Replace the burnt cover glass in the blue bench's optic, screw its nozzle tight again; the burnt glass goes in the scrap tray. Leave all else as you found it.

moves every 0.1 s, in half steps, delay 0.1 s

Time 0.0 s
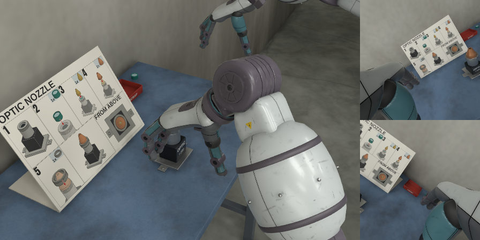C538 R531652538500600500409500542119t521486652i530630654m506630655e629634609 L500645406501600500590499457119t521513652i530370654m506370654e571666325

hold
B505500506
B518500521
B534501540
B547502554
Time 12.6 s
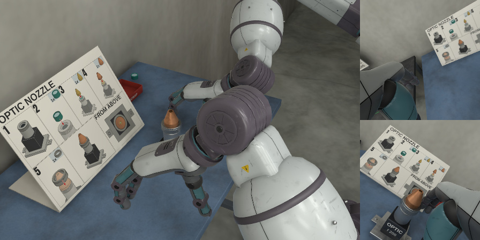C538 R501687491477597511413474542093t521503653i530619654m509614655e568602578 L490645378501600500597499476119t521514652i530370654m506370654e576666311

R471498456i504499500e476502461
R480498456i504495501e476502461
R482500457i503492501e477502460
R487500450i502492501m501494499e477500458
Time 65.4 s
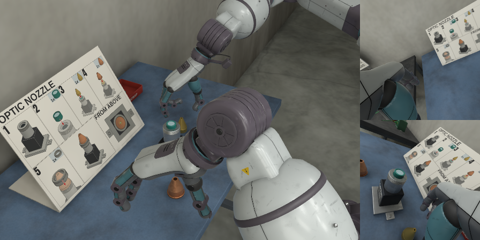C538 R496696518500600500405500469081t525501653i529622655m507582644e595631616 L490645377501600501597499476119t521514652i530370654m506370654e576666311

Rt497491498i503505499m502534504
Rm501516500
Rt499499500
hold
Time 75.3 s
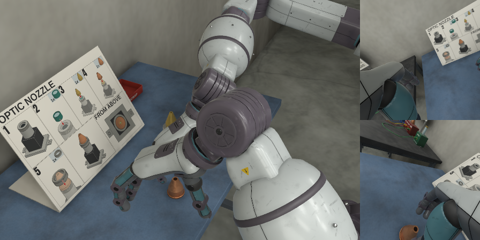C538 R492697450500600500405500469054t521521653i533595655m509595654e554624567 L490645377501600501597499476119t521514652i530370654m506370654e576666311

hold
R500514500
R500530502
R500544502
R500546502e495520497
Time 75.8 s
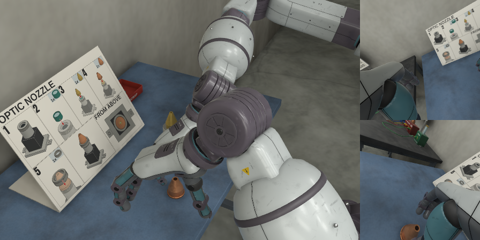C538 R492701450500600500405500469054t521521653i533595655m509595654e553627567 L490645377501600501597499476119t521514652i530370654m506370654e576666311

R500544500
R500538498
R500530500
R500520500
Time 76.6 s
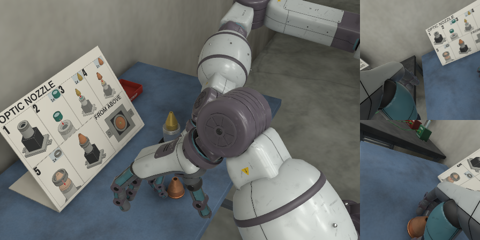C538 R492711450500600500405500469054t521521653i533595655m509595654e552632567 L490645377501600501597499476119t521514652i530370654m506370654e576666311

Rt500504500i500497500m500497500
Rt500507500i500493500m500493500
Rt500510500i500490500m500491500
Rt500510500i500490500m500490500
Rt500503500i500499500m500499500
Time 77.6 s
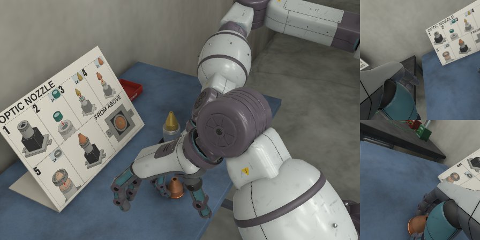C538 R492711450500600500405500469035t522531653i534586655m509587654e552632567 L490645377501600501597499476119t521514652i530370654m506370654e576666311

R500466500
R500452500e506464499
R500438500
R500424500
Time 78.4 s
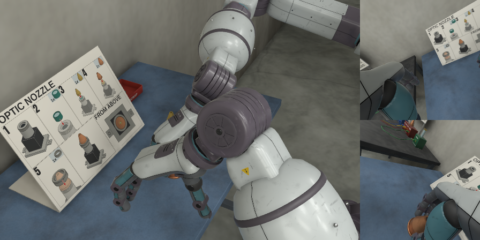C538 R491687450500600500405500469034t522531653i534585654m509586654e556616568 L490645377501600501597499476119t521514652i530370654m506370654e576666311

R499398539e530454528
R496412561e537460542
R493434581e544474558
R494460595
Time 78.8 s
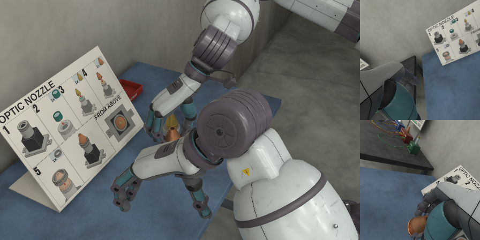C538 R491668459500600500405500469034t522531653i534585654m509586654e563609576 L490645377501600501597499476119t521514652i530370654m506370654e576666311

R495488600
R494504595
R495518581e536518556
R497530565
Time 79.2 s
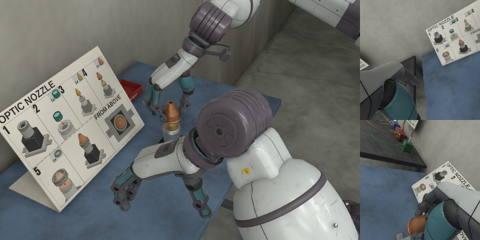C538 R490665478500600500405500469034t522531653i534585654m509586654e572613590 L490645377501600501597499476119t521514652i530370654m506370654e576666311

R498538545
R497544528
R499538512
R499532504
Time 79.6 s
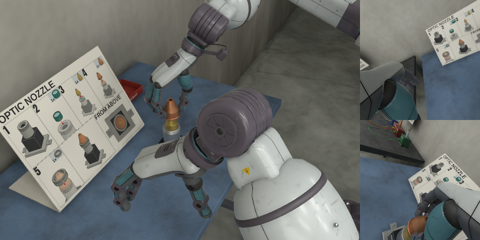C538 R489672486500600500405500469034t522531653i534585654m509586654e574616594 L490645377501600501597499476119t521514652i530370654m506370654e577666311

R500518500
R500508500
hold
hold
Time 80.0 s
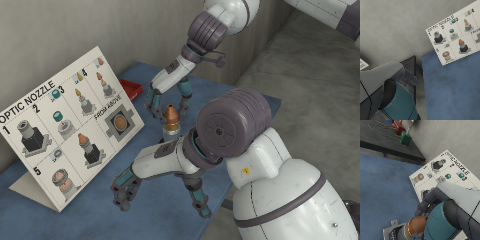C538 R489677486500600500405500469034t522531653i534585654m509586654e574619595 L490645377501600501597499476119t521514652i530370654m506370654e576666311

hold
R500500500
R502504500e502496500
R502508500e502496500
R502510500
R500510500
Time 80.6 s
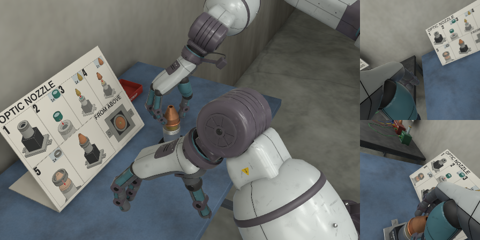C538 R490678487500600500405500469034t522531653i534585654m509586654e574619595 L490645377501600501597499476119t521514652i530370654m506370654e576666311

R500510500
R500510500t500514497
R500510500
R500512500
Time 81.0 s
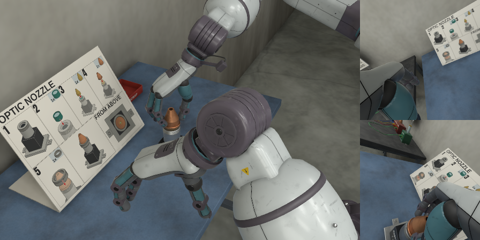C538 R490680487500600500405500469034t521531653i534585654m509586654e574620595 L490645377501600501597499476119t521514652i530370654m506370654e576666311

R500512500
R500508500
R500498500
hold
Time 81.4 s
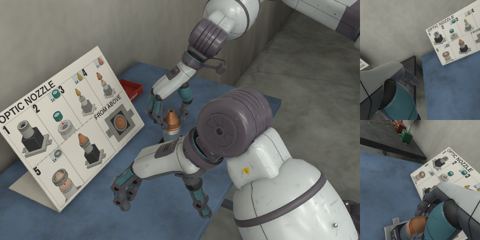C538 R490681487500600500405500469034t521531653i534585654m509586654e573621595 L490645377501600501597499476119t521514652i530370654m506370654e576666311

hold
hold
hold
hold
R500500500t501510498i499494499m500495499
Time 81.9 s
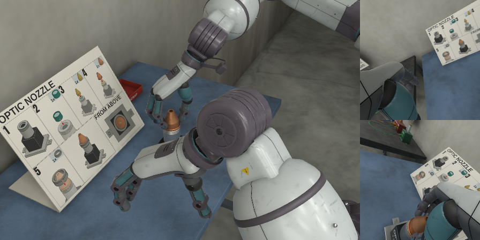C538 R489681487500600500405500469036t521530653i534586655m509587654e573621595 L490645377501600501597499476119t521514652i530370654m506370654e576666311

Rt500503500i500498500m500499500
Rt500499500i500501500m500501500
hold
Ri500501500m500501500
Rt500499500i500501500m500501500
R500490500t500497500i500504500m500504500
R502476500t500492500i500508500m500508500
R503458503t500490500i500510500m500510500
R508452510t501489500i500510500m500510500
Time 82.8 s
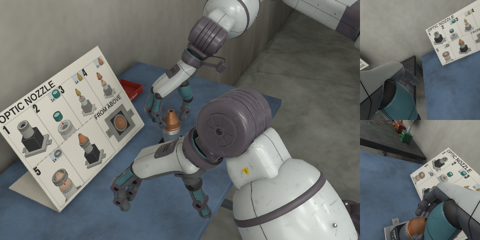C538 R490678487500600500405500469049t521524653i534593655m509593654e574619595 L490645377501600501597499476119t521514652i530370654m506370654e576666311

R523450526m500506500e530474521
R537456544
R553468562
R563480574e573500565
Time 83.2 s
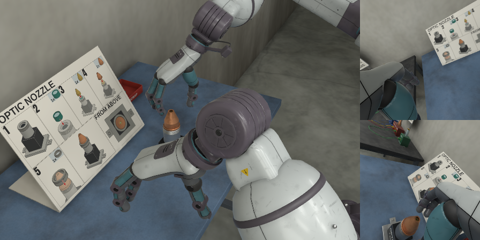C538 R494670491500600500405500469065t521515653i534601655m509601654e579616599 L490645377501600501597499476119t521514652i530370654m506370654e576666311

R569492582e584508571
R572496585e589512568
R572506585e591522567
R571514583e592524561
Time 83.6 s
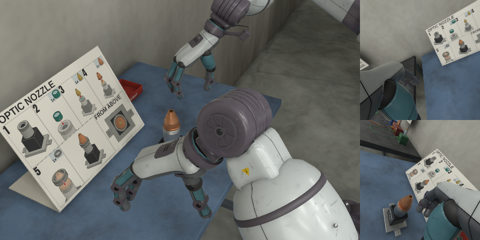C538 R507667507499600500405499469066t521515653i534601655m509601654e595617613 L490645377501600501597500476119t521514652i530370654m506370654e576666311

R564538575e588534556
R555562564e579542549
R540586549e554548533
R526598531e535548525
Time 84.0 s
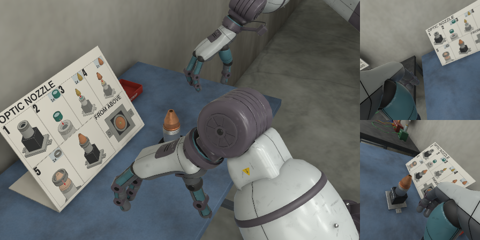C538 R520674522499600500405499469066t521515653i534601655m509601654e613624624 L490645377501600501597500476119t521514652i530370654m506370654e576666311

R515600516e515544514
R507594506e502538509
R501574502
R500556500
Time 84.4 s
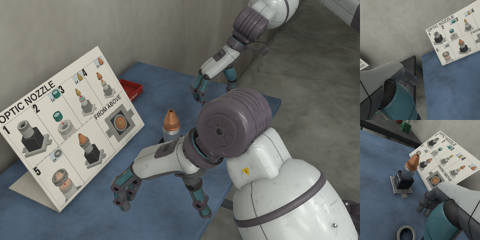C538 R523695526500600500405500469066t521515653i534601655m509601654e617634628 L490645377501600501597499476119t521514652i530370654m506370654e576666311

R500530500
hold
hold
hold
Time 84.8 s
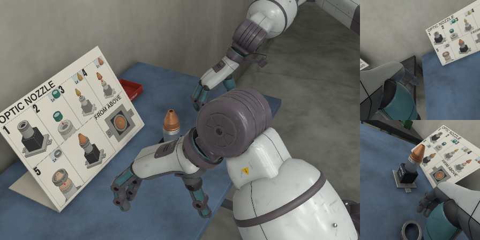C538 R523701526500600500405500469066t521515653i534601655m509601654e617636628 L490645377501600501597499476119t521514652i530370654m506370654e576666311

R500518502
R500536502
R500550502
R500546502e496516499
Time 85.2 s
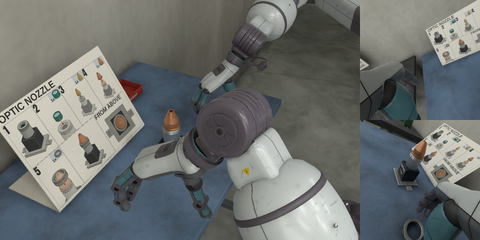C538 R523706527500600500405500469066t521515653i534601655m509601654e616639628 L490645377501600501597499476119t521514652i530370654m506370654e576666311

R500538500
R500526500
R502516500
hold
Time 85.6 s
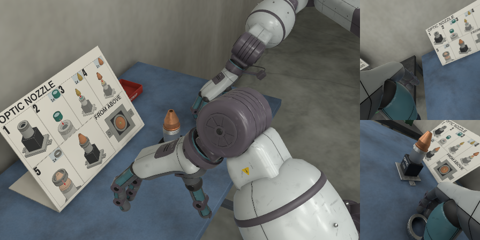C538 R523712527500600500405500469066t521515653i534601655m509601654e616641628 L490645377501600501597499476119t521514652i530370654m506370654e576666311

hold
hold
Rt500506500i500496500m500497500
Rt500507500i500493500m500493500
Rt500506500i500490500m500490500
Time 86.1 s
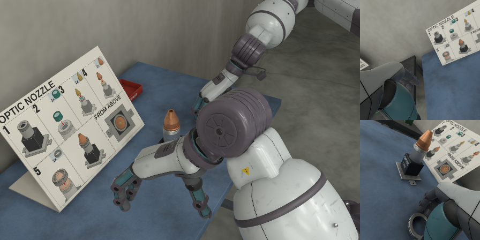C538 R523712527500600500405500469061t522518653i534599655m509599655e616641628 L490645377501600501597499476119t521514652i530370654m506370654e576666311

Rt500504500i500495500m500495500
Rt500499500i499500500m500500499
Rt500511498i499496499m500497498
Rt501521496i499491498m500491497
Rt502528494i499486497m500487497
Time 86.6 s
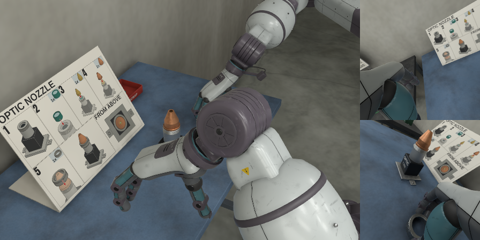C538 R523712527500600500405500469051t521522653i534593655m509594654e616642628 L490645377501600501597499476119t521514652i530370654m506370654e576666311

R498492500
R498480500t502528494i498485497m499486497
R500464500
R502450500
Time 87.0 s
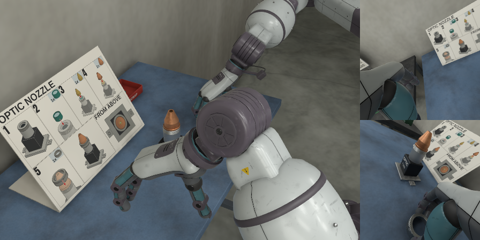C538 R523711527500600500405500469049t521523653i534592654m509593654e616641628 L490645377501600501597499476119t521514652i530370654m506370654e576666311

R500434500500494500500e510468502
R499420498500484500500e512460503
R499408498500474500500e515458499
R497394497500464500500e513458499
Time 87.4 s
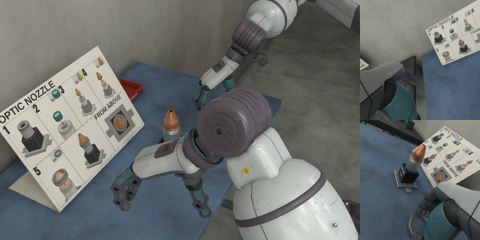C538 R523697527500600500407500462049t521523653i534592654m508593654e619634628 L490645377501600501597499476119t521514652i530370654m506370654e576666311

R490388491500458500500
R482386481500454500500
R468400464499452498500
R451414447499448498500e425470462
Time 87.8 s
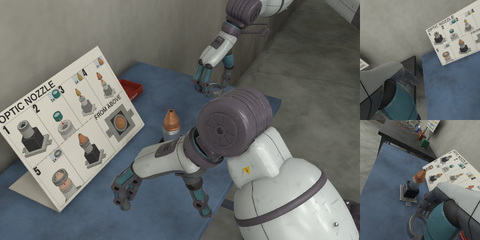C538 R521675524499600501422500437049t521523653i534592654m508592654e615627626 L490645377501600500597499476119t521514652i530370654m506370654e576666311

R437442429500446498500
R427468419500446500500
R424488414500446500500e378508426
R422498414498446500500e380516418
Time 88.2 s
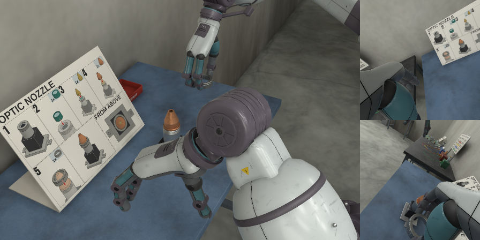C538 R509664510500600500450500413049t521523653i534592654m508592654e593625614 L490645377501600500597499476119t521514652i530370654m506370654e576666311

R427504417500448500500e385522411
R432512422500450500500e398524412
R442522433500452502500
R453532446500456502500
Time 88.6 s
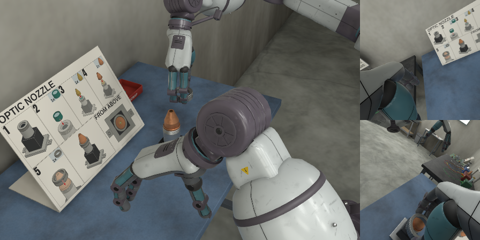C538 R494665494500600500484500401049t521523653i534592654m508593654e572629596 L490645377501600500597499476119t521514652i530370654m506370654e576666311

R468542464500462500500
R480544481500468500500
R492542492500476500500e482524479
R499534498
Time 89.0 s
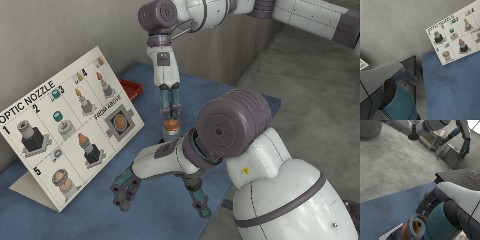C538 R488674487500600500510500401049t521523653i534592654m508593654e563637587 L490645377501600500597499476119t521514652i530370654m506370654e576666311

R502520500
hold
R500502502
hold
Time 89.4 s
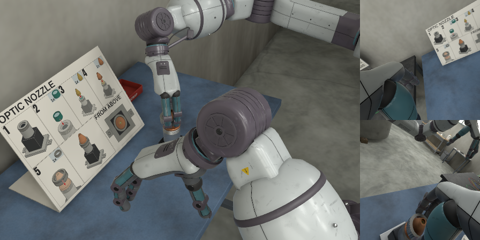C538 R489678487500600500513500401049t521523653i534592654m508593654e563638587 L490645377501600501597499476119t521514652i530370654m506370654e576666311

hold
hold
R502502499
R505506497
R505510497
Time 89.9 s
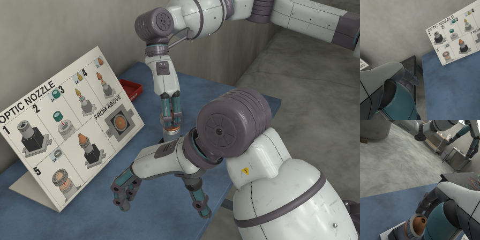C538 R489678487500600500513500401049t521523653i534592654m508593654e563638587 L490645377501600501597499476119t521514652i530370654m506370654e576666311

R502510499
R500510500
R500510500
R500510500
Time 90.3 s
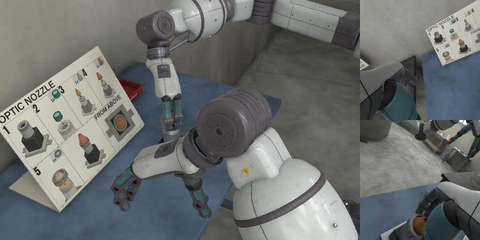C538 R489680487500600500513500401049t521523653i534592654m508593654e563639587 L490645377501600501597499476119t521514652i530370654m506370654e576666311

R500510500
R500512500
R500512500
R500512500
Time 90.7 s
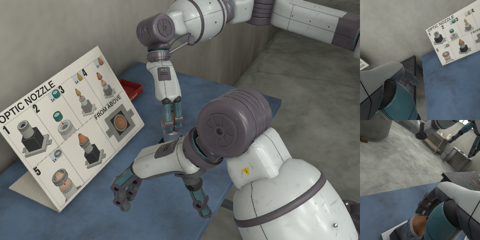C538 R489683487500600500513500401049t521523653i534592654m508593654e563641587 L490645377501600501597499476119t521514652i530370654m506370654e576666311

R500510502
R500500500
hold
R500500500
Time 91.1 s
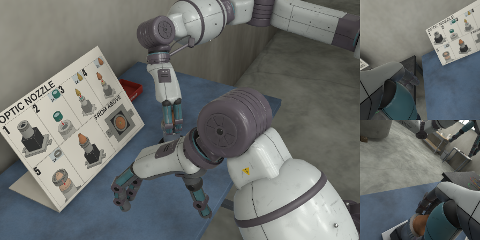C538 R489683487500600500513500401049t521523653i534592654m508593654e563641587 L490645377501600501597499476119t521514652i530370654m506370654e576666311

hold
hold
hold
R500500502500522500500
R500502502500548500500
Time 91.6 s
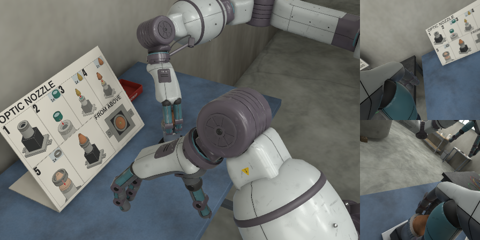C538 R489683487500600500509500400049t521523653i534592654m508592654e564641588 L490645377501600501597499476119t521514652i530370654m506370654e576666311

R500502502500570502500e540464547
R500502502500580502500
R500502502500584502500
R500502502500580502500e537434527
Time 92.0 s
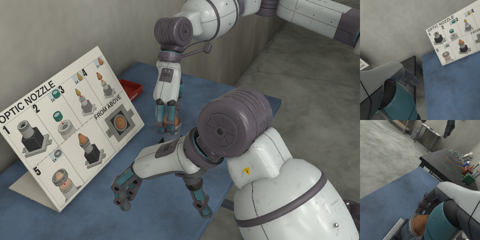C538 R489683486500600501458501409049t521523653i534592654m508593654e572632596 L490645377501600501597499476119t521514652i530370654m506370654e576666311

R500502502500576502500
R500502502500574500500
R500502502500576500500e506458493
R500502502500578502500
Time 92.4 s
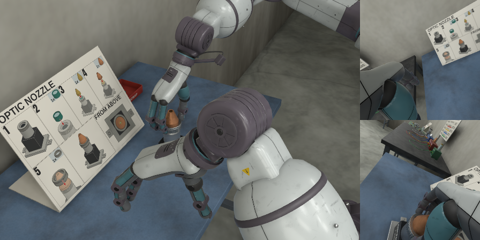C538 R489683486501600500419500442049t521523653i534592654m508593654e575621597 L490645377501600501597499476119t521514652i530370654m506370654e576666311

R500502502501584502500e484476474
R500502500502588500500
R500502500502586500500
R500502500502576500500e466472445
